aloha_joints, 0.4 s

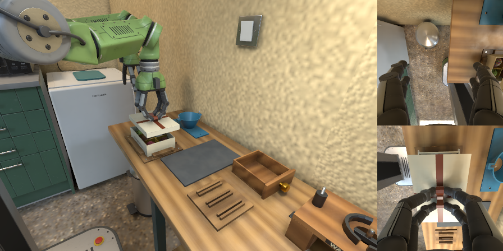R joints -29 -28 71 53 39 -118 69, 403 -20 126, 0 -1 -100, 100 0 0, 11, tips 18 -13 146, 18 13 146, -18 13 146, -18 -14 146. L joints 12 -30 77 53 137 124 -145, 445 277 157, 0 0 -100, 0 -100 0, 126, tips 18 74 147, 18 -74 147, -18 -74 147, -18 74 147. Torso joints 842. Base. Camera 161 -583 388, 51 73 -45, 83 -56 3
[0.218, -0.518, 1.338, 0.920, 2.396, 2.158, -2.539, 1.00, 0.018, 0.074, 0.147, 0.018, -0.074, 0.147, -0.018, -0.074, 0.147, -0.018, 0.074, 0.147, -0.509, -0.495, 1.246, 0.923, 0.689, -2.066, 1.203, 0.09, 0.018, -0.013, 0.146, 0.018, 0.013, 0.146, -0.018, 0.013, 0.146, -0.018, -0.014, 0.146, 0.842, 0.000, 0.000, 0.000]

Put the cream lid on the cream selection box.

[0.219, -0.520, 1.338, 0.921, 2.397, 2.158, -2.540, 1.00, 0.018, 0.074, 0.147, 0.018, -0.074, 0.147, -0.018, -0.074, 0.147, -0.018, 0.074, 0.147, -0.547, -0.431, 1.155, 0.880, 0.637, -1.955, 1.181, 0.00, 0.018, -0.003, 0.142, 0.018, 0.000, 0.140, -0.018, -0.002, 0.141, -0.018, 0.000, 0.140, 0.842, 0.000, 0.000, 0.000]
